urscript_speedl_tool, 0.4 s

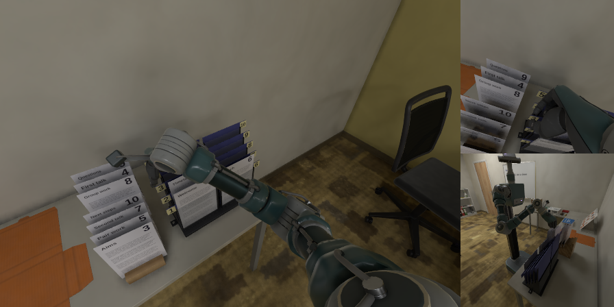R -217 462 386, -27 96 -6, -40 -6 92, 4, tips 15 33 125, 16 60 125, 7 43 74, -10 40 65, -21 39 59. Base. Camera 771, 0 69 73, 100 0 0

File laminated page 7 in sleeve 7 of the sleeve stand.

speedl(in_tool([0.226, -0.065, 0.056, 0.00, 0.07, 0.06]), a=5)
rq_move(245)
set_thumb([0.000, 0.000, 0.000])
set_index([0.000, 0.000, 0.000])
set_middle([0.000, 0.000, 0.000])
set_ring([0.000, 0.000, 0.000])
set_little([0.000, 0.000, 0.000])
set_base([0.000, 0.000, 0.000])
